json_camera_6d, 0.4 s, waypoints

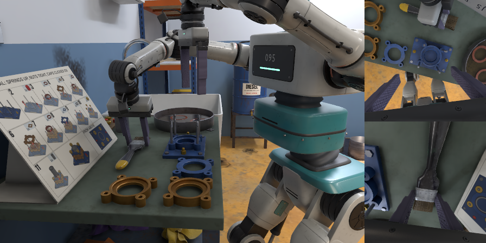R -147 66 936, 7 79 61, -99 -1 13, 50. L 32 -104 838, 2 96 27, -30 -25 92, 128. Base. Camera 331, -2 -96 -27
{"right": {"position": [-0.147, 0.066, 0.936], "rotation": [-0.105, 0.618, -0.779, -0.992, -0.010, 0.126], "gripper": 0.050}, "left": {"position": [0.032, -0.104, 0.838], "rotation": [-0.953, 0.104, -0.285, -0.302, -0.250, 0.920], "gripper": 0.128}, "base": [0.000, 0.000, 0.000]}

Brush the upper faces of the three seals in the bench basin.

{"right": {"position": [-0.147, 0.067, 0.936], "rotation": [-0.104, 0.616, -0.781, -0.992, -0.009, 0.125], "gripper": 0.066}, "left": {"position": [0.032, -0.104, 0.838], "rotation": [-0.953, 0.105, -0.285, -0.302, -0.251, 0.920], "gripper": 0.128}, "base": [0.000, 0.000, 0.000]}
